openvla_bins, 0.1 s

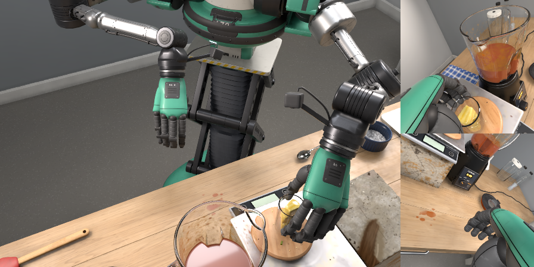R -50 -5 920, 0 69 72, -1 72 -69, 63, tips 15 8 124, 21 86 125, 4 86 125, -12 87 122, -28 88 109. L 159 140 666, -33 61 72, 15 -72 68, 61, tips 15 -9 124, 21 -85 126, 3 -85 126, -12 -84 122, -27 -85 109. Camera 822, 0 -69 -73

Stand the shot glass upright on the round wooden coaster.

128 128 128 128 128 128 166 128 128 128 128 128 128 128 128 128 128 128 128 128 128 128 128 128 128 128 128 128 165 128 128 128 128 128 128 128 128 128 128 128 128 128 128 128
